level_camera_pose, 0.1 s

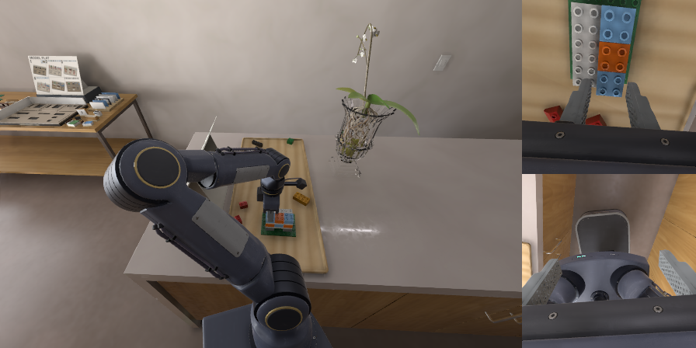R 404 232 -62, 0 100 0, 24 0 -97, 110. L 32 577 405, -1 100 0, -6 0 -100, 38. Base. Head 76 44. Camera 678, 0 70 72, 100 0 0
R601558234500600500524500403110 L508644351499600500494500400038 B500500500 E500500

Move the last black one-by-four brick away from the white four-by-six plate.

L507641357499600500509500400075
